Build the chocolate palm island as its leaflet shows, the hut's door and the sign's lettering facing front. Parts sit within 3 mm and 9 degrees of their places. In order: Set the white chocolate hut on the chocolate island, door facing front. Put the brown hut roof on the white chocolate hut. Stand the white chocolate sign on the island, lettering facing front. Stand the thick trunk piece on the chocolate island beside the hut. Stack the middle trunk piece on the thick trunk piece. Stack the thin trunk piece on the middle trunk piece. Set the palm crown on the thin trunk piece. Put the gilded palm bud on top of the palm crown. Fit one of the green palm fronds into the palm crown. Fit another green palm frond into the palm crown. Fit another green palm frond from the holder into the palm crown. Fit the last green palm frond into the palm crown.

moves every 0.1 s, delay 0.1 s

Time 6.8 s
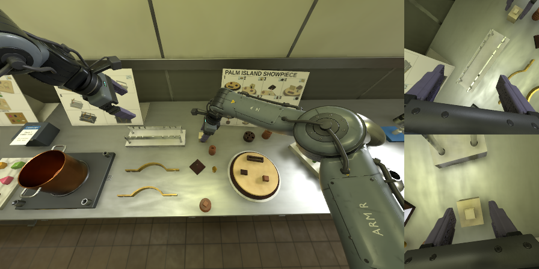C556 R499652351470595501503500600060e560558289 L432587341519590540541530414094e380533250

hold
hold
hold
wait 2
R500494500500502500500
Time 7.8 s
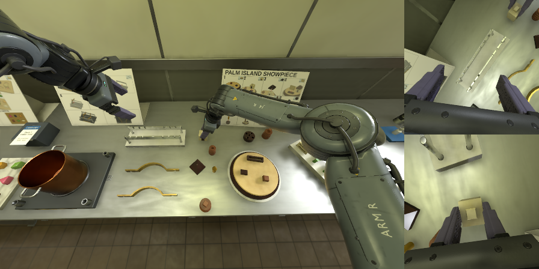C556 R499647351470595504513500599039e562556288 L432587341519590540541530414094e380533250

R502484499500517500500
R502485499500518500500
R503486499500519500500
R503487498500519500500
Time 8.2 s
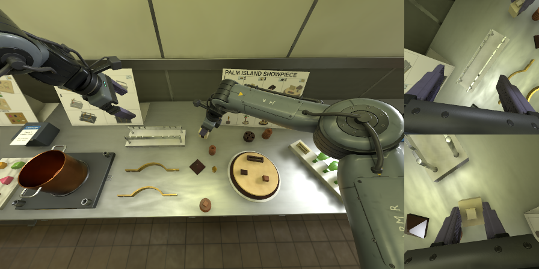C556 R500640351472595512539500592039e567552287 L432587341519590540541530414094e380533250

R504488497500518500500
R505489496500518500500
R506490496500518500500
R506490495500518500500
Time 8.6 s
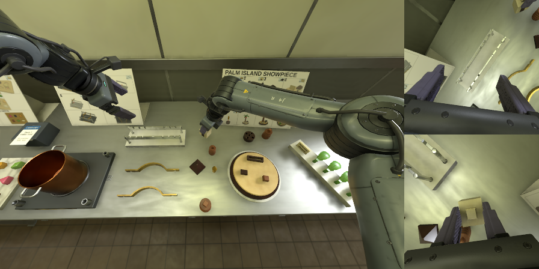C556 R502635349477595520564500577039e571550286 L432587341519590540541530414094e380533250

R506491494500518500500e506493497
R507492493500518500500e505493497
R508494493500518500500e505495498
R508494493500519500500
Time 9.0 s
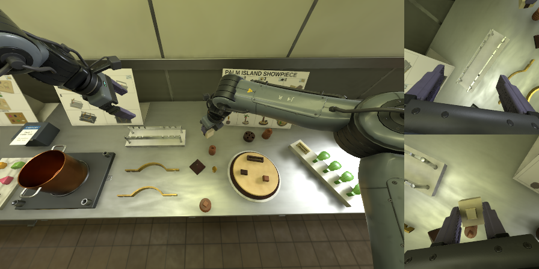C556 R506631346483595525583500556039e574546284 L432586340519590540541530414094e380532250

R509494492500518500500
R509496491499518500500
R510497490499518500500
R510497489500518500500
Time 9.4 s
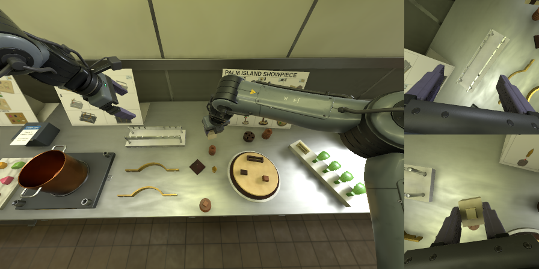C556 R509630343490595529595500531039e576546284 L432587341519590540541530414094e380533250

R511498488500519500500
R512499488500519500500e501495498
R512500488500518499500e499488496
R512501487500518499500e497486495
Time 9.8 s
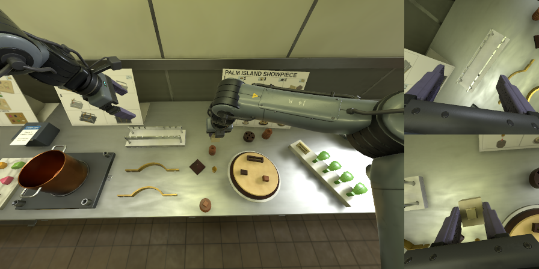C556 R514629338499595531600500503039e578545284 L432587341519590540541530414094e380533250

R512501486500518500500e497485495
R513502485500518500500e499489496
R513501486499518500500e499490496
R513502486499519500500e497490496
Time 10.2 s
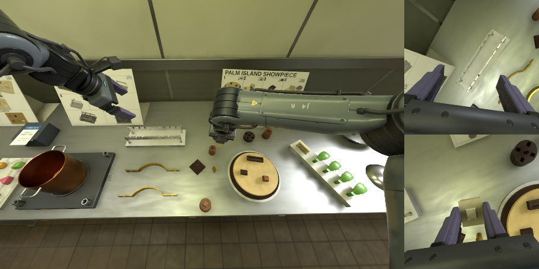C556 R520630332507595530597500476039e577539282 L432587341519590540541530414094e380533250

R513501486500519500500e496487495
R513501485500518500500e496487495
R513501485500518500500e498493497
R513502485500518500500e499495497
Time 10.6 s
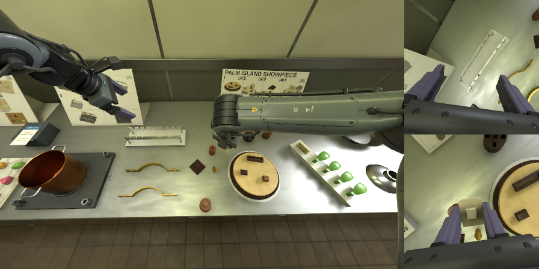C556 R526630325515595527586500450039e576534280 L432587341519590540541530414094e380533250

R512502486500518500500e496491496
R512501486500519500500e498492496
R512501485499519500500e500497498
R513502485499518500500e499494496
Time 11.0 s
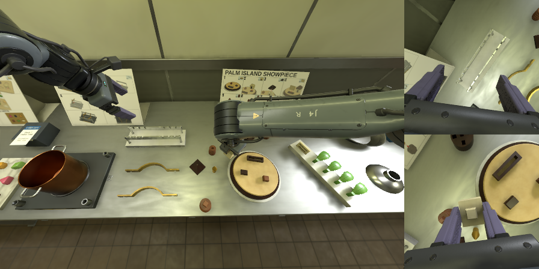C556 R531631319522595521569501427039e575531278 L432587341519590540541530414094e380533250

R513502485500518499500e498492496
R512502486500518500500e501498499
R511502486500518500500e504500500
R511503486500519500500e500495497
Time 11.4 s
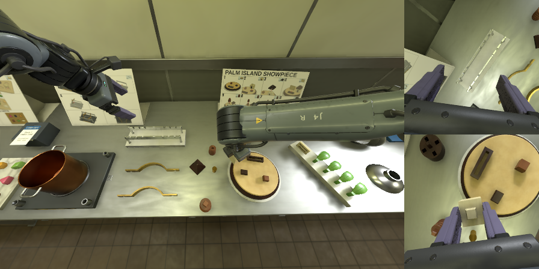C556 R536632313527595514546500411039e576529277 L432587341519590540541530414094e380533250

R511503486499519500500e499494496
R510503487499518500500
R510504487500518500500
R509505487500518500500
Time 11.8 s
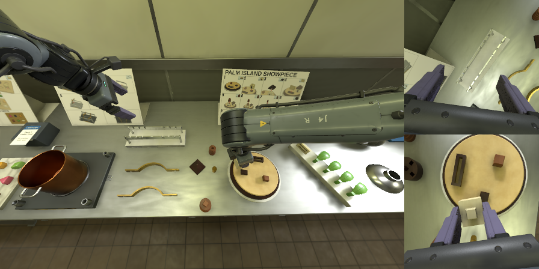C556 R541633307530595507522500403039e577528276 L432587341519590540541530414094e380533250

R508505489500518500500
R506506491500516500500
R505507493500514500500
R503506495500510500500
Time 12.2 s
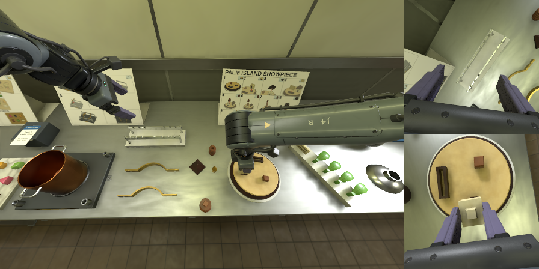C556 R544636302530595498493500400039e580531277 L432587341519590540541530414094e380533250

R501504498500507500500
R500502500
hold
hold
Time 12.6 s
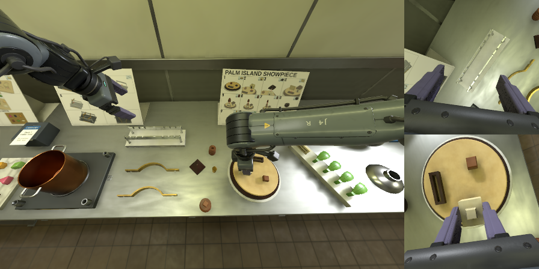C556 R545638301530595495484500401039e581533278 L432587341519590540541530414094e380533250

R500500500
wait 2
R501501500
R503502499
R504503499
R502504499
R501504500e498500501
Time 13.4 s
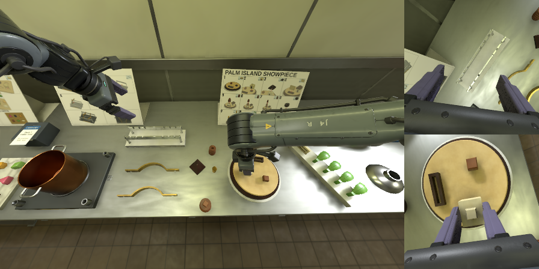C556 R546639301530595496484500401039e582534278 L432587341519590540541530414094e380533250

R500505500e497500501
R500505500500501500500
R500505500
R500504501
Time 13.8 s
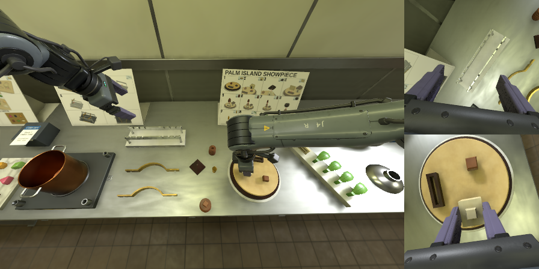C556 R546641301530595495484500401039e582535278 L432587341519590540541530414094e380533250

R500505500
R500504500
hold
hold
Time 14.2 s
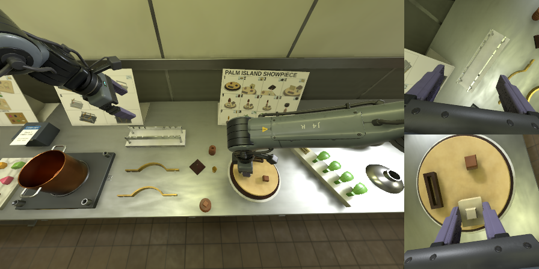C556 R546643301530595495484500401039e581536279 L432587341519590540541530414094e380533250

hold
R500500500500500500512
hold
hold
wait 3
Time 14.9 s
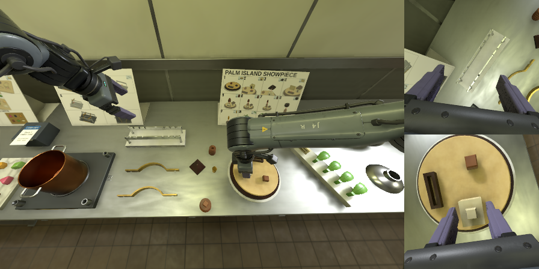C556 R546643301530595495484500401051e581536279 L432587341519590540541530414094e380533250

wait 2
R498492500 L505505497500499499482
R497483501500499500477 L511511493499498498500
R497479501500497500500 L518518488498497497500
R499480501500495499500e495481491 L524524485498497497500
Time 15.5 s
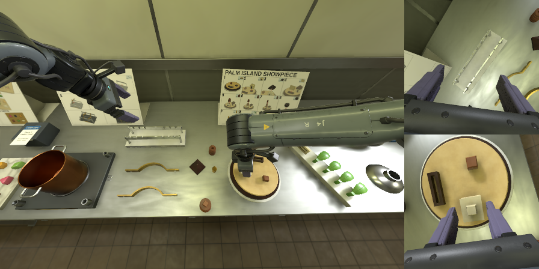C556 R545638301530595496485500401051e581534278 L435591339520590540544528415090e380534250

R505484503500490499500e496481490 L529529482497496496500
R511489505500485499500e504486490 L531531480497495495500
R518493507500482499500 L533532479498495495500
R522495508500482498500 L533532479497495495500
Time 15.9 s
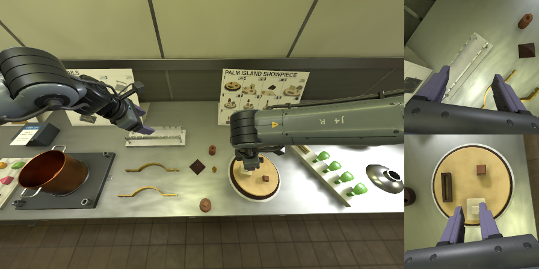C556 R548632303532595501503500400028e581527274 L448603331522590538551522417076e379538252

R524497509500482498500 L532532479497496495500
R525499509500481499500 L532532480498496495500
R527500509501481499500 L533532479498495495500e507510513
R528501509501481499500 L533532479498495494500e512510515
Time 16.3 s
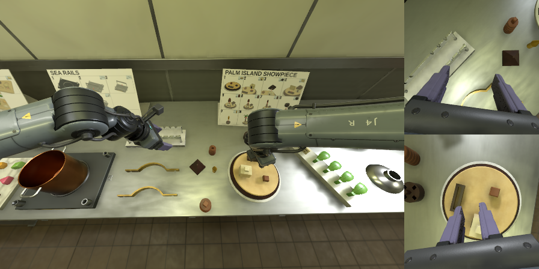C556 R559631307532594510531500405028e589525270 L462618321526589536558515420076e381544258

R528502509501482498500 L532532480498495494500
R528503509501482498500e529507488 L532532480498495494500
R529503509501481499500e538516486 L532532480498496495500
R529502509501481499500e540518483 L532532482498496495500
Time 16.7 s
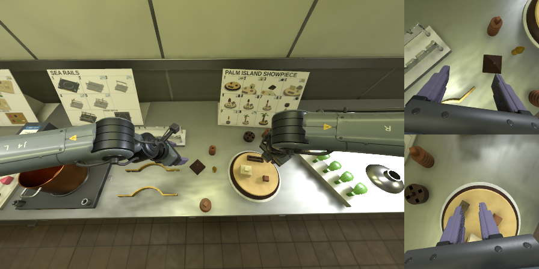C556 R572632311530593520556500417028e600526265 L477632313531588536565508425076e387549265

R528502509501481499500e539522481 L528530486498496495500
R528502510501481499500e540527479 L522527490498496496500
R528503509501482499500e539529477 L516520495499497497500
R529503509502482499500e536529474 L510514500500498497500
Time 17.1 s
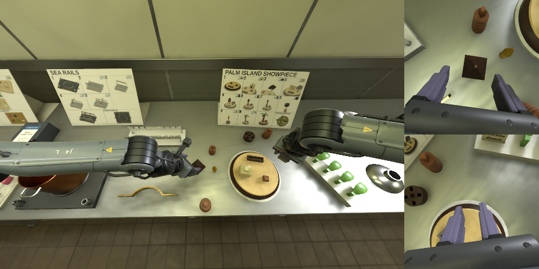C556 R585632314524593529577500436028e618535255 L488643306535587535570501428076e394555272

R528503509502481499500e534532471 L504507501
R527503509501481499500e530533471
R528502509501481499500e525531471
R528502509502481499500e521529471 L499500500
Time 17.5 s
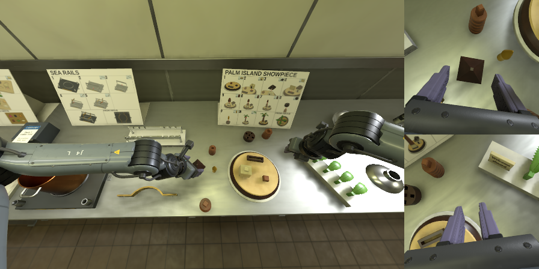C556 R596634319515592536592500461028e633549245 L490647307536586536571500430076e396560274

R528502509502481499500e518525471
R527502509502481500500e514523474
R527503508502481500500
R527503508502481500500
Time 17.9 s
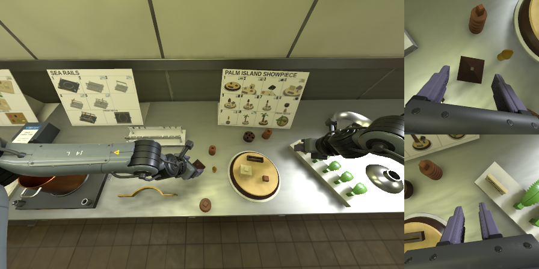C556 R609635323505591541599500489028e641561233 L490647307536586536571500430076e396560274

R526503508502481500500
R525504508501481500500
R523505508501481500500
R521506509502482500500
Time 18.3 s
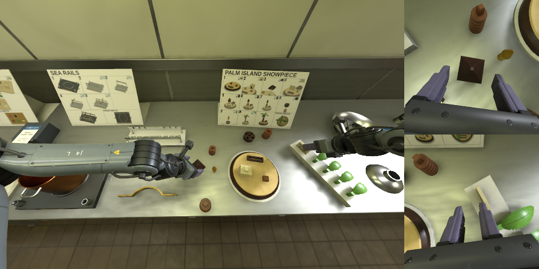C556 R620637327492590542598500517028e643565226 L490647307536586536571500430076e396560274

R517507508502484500500
R512508507501486500500
R507507505501489500500
R503506504501493500500
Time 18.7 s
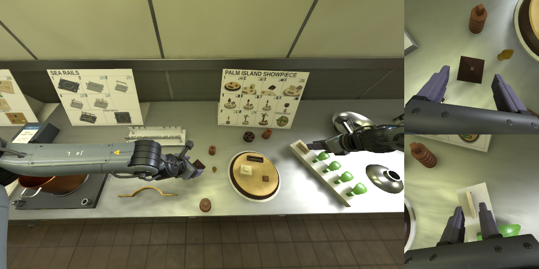C556 R627640330482589541592500540028e643566228 L490647307536586536571500430076e396560274

hold
R499501501500499500500
hold
hold
